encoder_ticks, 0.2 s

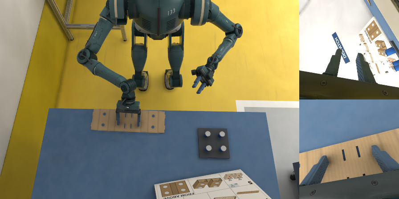R joints 69 31 -68 92 -142 79 59, 629 -151 19, 66 -4 -75, -6 -100 0, 93. L joints -9 49 -10 129 -54 -5 139, 464 197 94, 84 -50 20, 50 60 -62, 32. Torso joints 298. Base. Camera 956 -18 1162, -37 -2 -93, -2 100 -2
2838,2406,1272,3093,427,2945,2720,93,1950,2610,1930,3519,1437,1992,3626,32,298,0,0,2048

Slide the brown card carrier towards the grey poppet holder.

2845,2358,1245,3098,422,2970,2762,93,1965,2558,1855,3533,1438,1868,3674,32,298,0,0,2048
